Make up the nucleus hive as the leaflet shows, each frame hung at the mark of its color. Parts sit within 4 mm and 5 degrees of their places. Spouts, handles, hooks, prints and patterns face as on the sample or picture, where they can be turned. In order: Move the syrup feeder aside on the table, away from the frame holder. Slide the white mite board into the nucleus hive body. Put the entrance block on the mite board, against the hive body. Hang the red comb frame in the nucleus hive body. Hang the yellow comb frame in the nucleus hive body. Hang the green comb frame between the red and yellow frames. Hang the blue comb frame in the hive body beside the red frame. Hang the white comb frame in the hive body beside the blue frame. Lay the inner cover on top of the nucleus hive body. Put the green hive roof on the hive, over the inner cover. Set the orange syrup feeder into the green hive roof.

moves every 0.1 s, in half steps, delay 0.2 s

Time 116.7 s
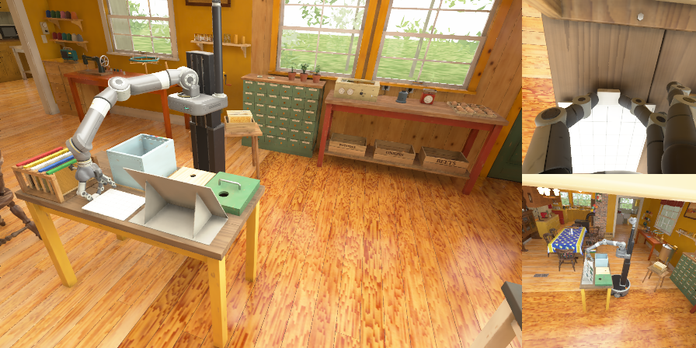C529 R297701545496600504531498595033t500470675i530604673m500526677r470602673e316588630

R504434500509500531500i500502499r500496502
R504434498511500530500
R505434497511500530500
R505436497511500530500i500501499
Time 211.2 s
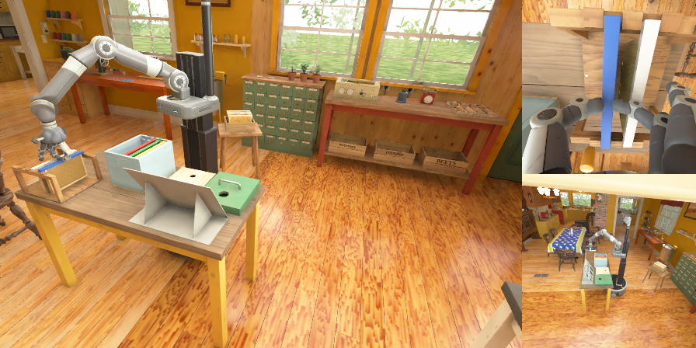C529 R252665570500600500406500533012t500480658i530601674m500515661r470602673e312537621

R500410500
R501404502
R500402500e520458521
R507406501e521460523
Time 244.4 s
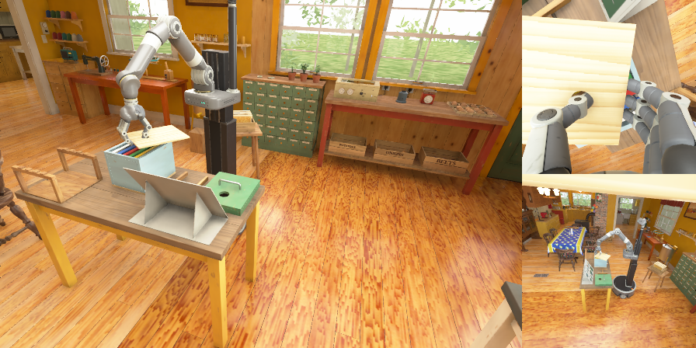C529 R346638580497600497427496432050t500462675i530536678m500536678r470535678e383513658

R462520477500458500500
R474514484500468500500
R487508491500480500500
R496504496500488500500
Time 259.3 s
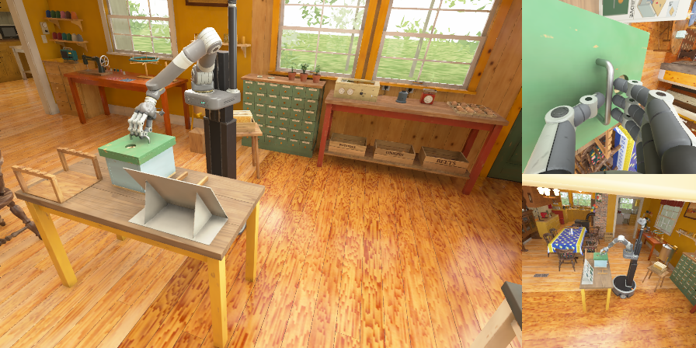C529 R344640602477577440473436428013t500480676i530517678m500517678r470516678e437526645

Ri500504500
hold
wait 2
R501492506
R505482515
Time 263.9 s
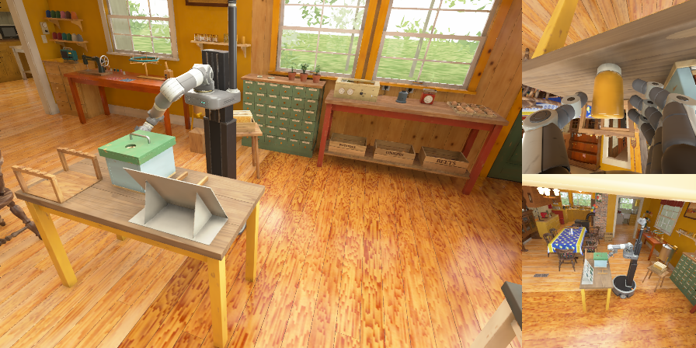C529 R303692655451571449573500431072t500451676i530546678m500546678r470547678e388586626

R496504497t500503500i500499500m500499500r500499500
R498502496t500502499i500500499m500500499r500500499
R499502498t500507498i500499499m500497499r500499499
Rt500512497i500495499m500493499r500495499e506510499
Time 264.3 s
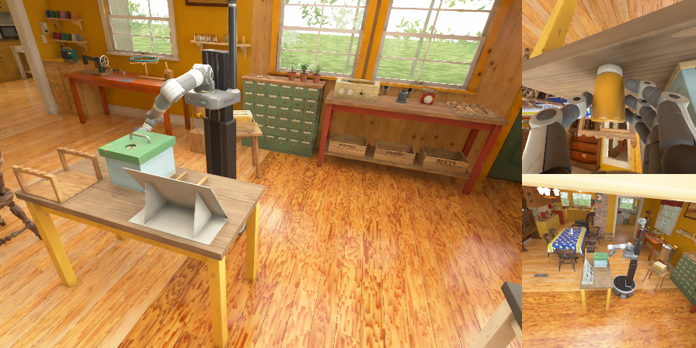C529 R302693654451571449572500431054t500460676i530536678m500538678r470536678e388587626

Rt500511498
Rt500512498i500494499m500489499r500494499
Rt500512498i500495499m500487498r500494499
R499498498r500493499
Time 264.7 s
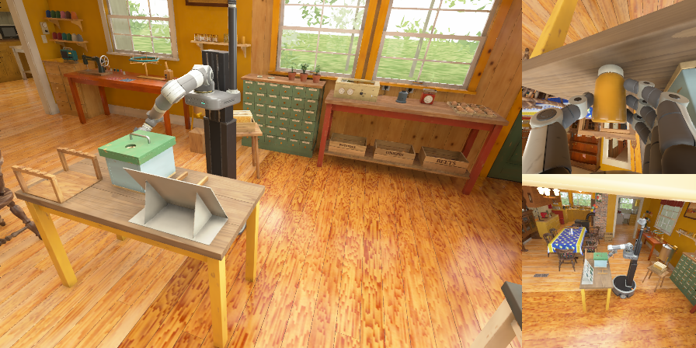C529 R302693654451571449573500431052t500463675i530532677m500539678r470534678e388589626

R497486495
R491468491500498500500t500513497
R483446484500496500500
R479428477500496500500
R477416467498494501500e516442496
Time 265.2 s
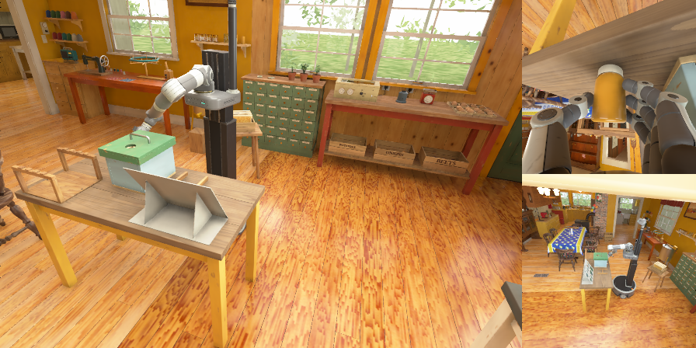C529 R301690652452571449573500432052t500463676i530530677m500538678r470533678e389586626

R476408461498494501500e524446499
R478408455500494500500e530444501
R481408453500496500500
R485406447498496501500
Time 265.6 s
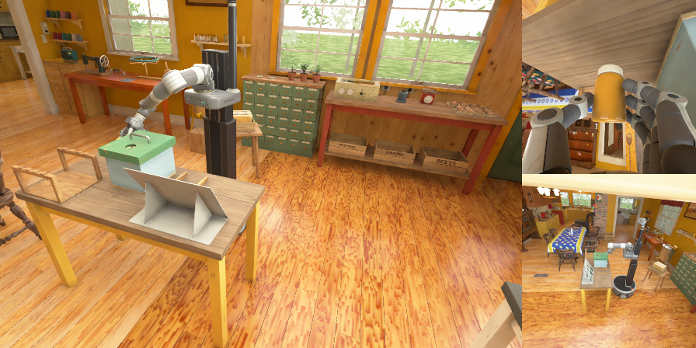C529 R296672645454570446576500435052t500463675i530530677m500538678r470533678e392574626

R493412445500494500500e540450504
R499414440501494502500
R508416436499494503500
R521422434498492501500e555462508
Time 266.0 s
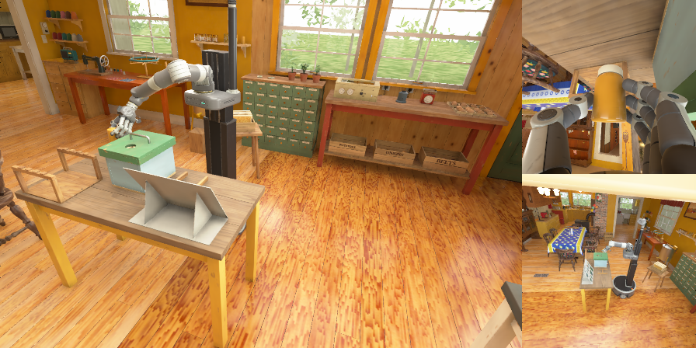C529 R293652634456571445578500438052t500463675i530530677m500538678r470533678e400561626

R530428431500492500500
R544438427500494500500
R554448428498494501500
R564460432498494501500e578486517
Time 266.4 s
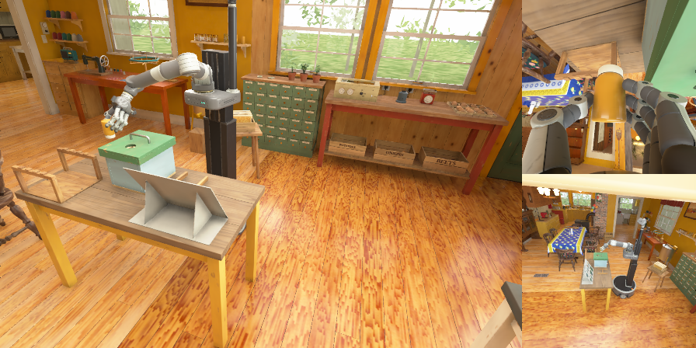C529 R297635619459571443582501442052t500463675i530530677m500538678r470533678e413553628

R572472435500494500500e583496519
R580484436500492500500e584500521
R584494440e581504524
R585502446498494501500e578508526
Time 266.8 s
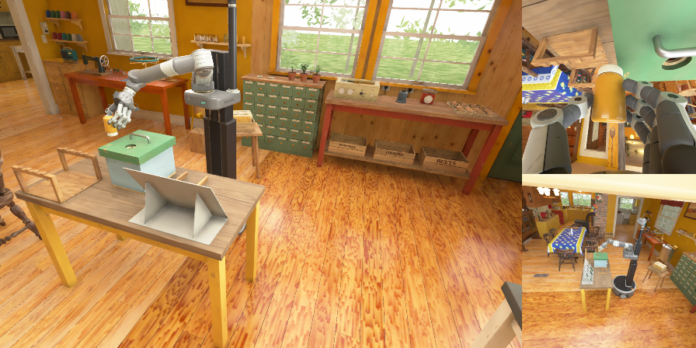C529 R310626603461571441584501446052t500463675i530530677m500538678r470533678e431549632

R584508453498494501500e574510528
R571512462500494500500e561512523
R555514472
R536514482499496498500
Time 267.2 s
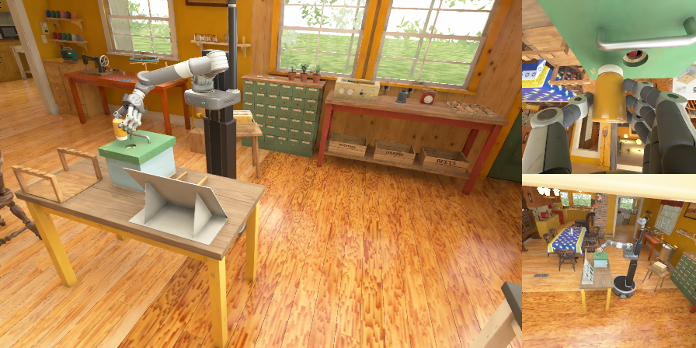C529 R329626591464570439586501450052t500463675i530530677m500538678r470533678e449551637

R522510491
R512506496
R506504499
R504502498
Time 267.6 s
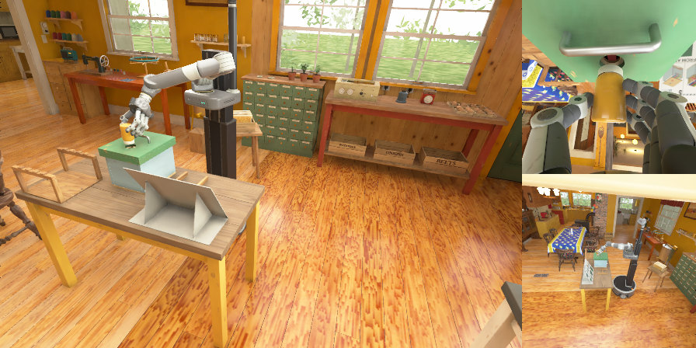C529 R338629586466571438588500452052t500463675i530530677m500538678r470533678e456552640

hold
hold
hold
R496504502502498499500
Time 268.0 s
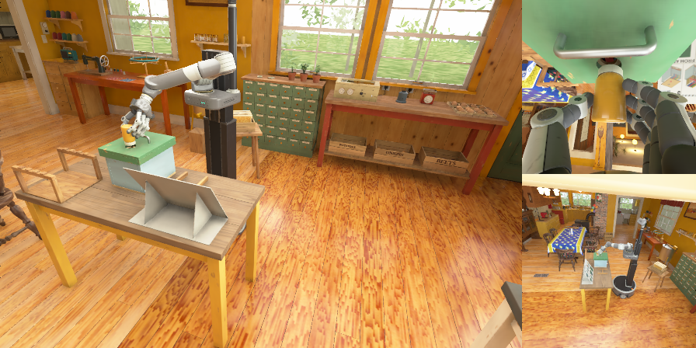C529 R339630585466571438588500452052t500463675i530530677m500538678r470533678e456552640

R495510503505498497500
R494514501505500497500
R496516500505500497500
R500516500
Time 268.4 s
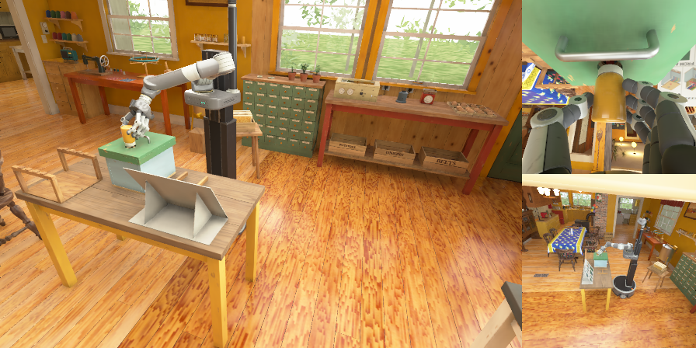C529 R338632586467573439588500453052t500463675i530530677m500538678r470533678e455552639

R501514502e500514496
R501514502
R500512500
R498508501
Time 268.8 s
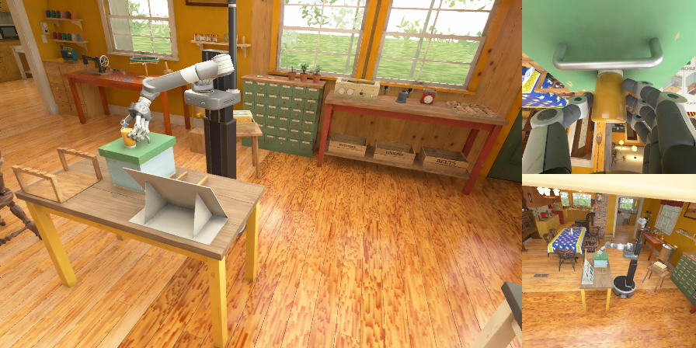C529 R338636586468574441588500453052t500463675i530530677m500538678r470533678e454554638

R499506503
hold
hold
hold
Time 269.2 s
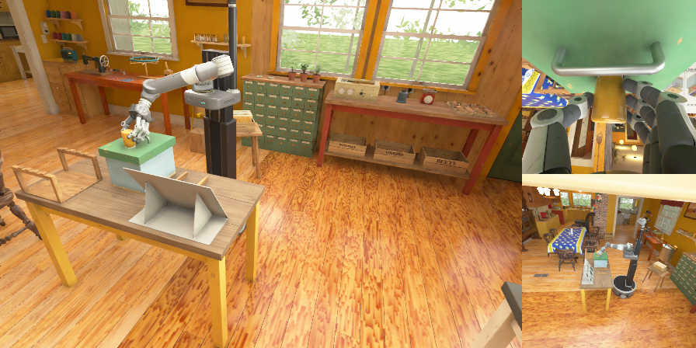C529 R338637586468574441588500453052t500463675i530530677m500538678r470533678e453556637

R500500500500500500500
hold
Ri500499500m500487497
hold
R500498500
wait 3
Rt500512498m500488498
R500502500t500506499i500499500m500494499r500497499
R500504500t500499500i500501500m500501500r500501500
R500504500t500498500i500502500m500502500r500502500
Rt500497500i500503500m500503500r500503500
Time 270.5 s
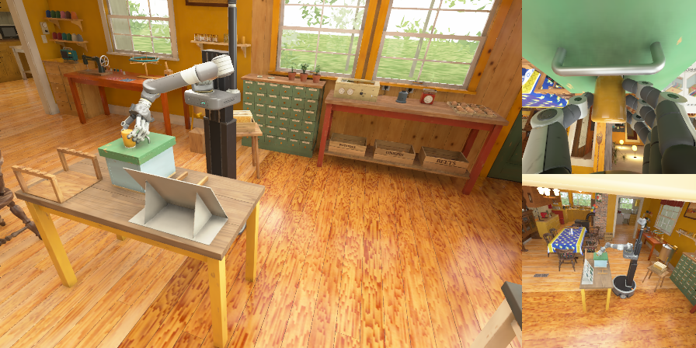C529 R338637586468574441588500453052t500463676i530530677m500538678r470533678e454555637

R500504500t500496500i500504500m500503500r500504500
Rt500491500i500512500m500508500r500510500
Rt500485500i500519501m500514500r500517500
Rm500511500
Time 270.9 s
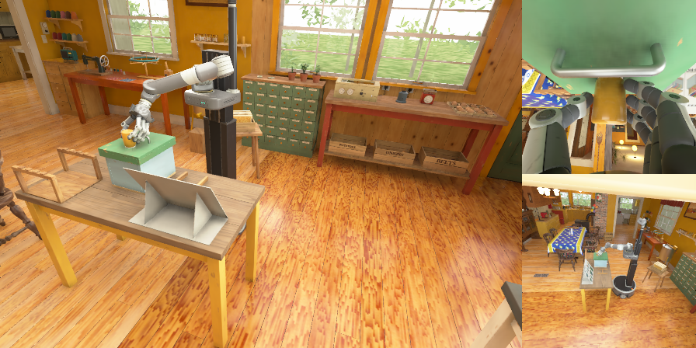C529 R338638586468574441588500453058t500460676i530533677m500541678r470536678e453556637

Rm500506500
Ri500504500
Ri500502500
hold
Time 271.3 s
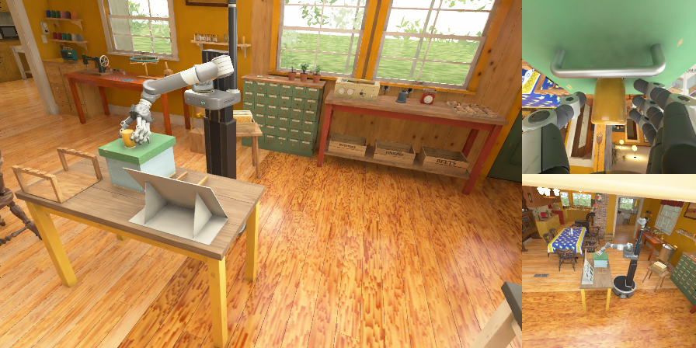C529 R338638586468574441588500453083t500447676i530551678m500553678r470551678e453556637

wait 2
R501492502
R503478505
R505462511
R508450516e514468520
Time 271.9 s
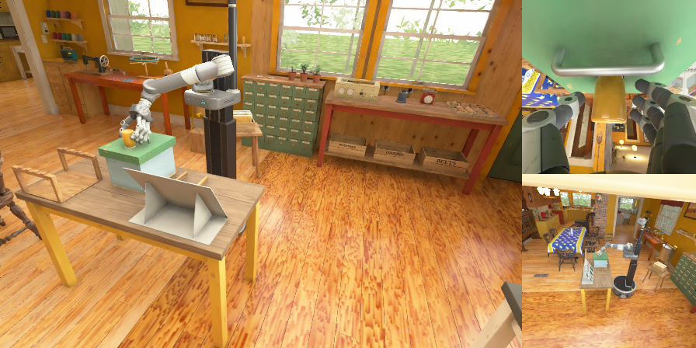C529 R338637586468574441588500453084t500445676i530552678m500553678r470552678e454555638

R509442518e518468522
R508438516e516466523
R508440516e517464525
R509440518e513466527
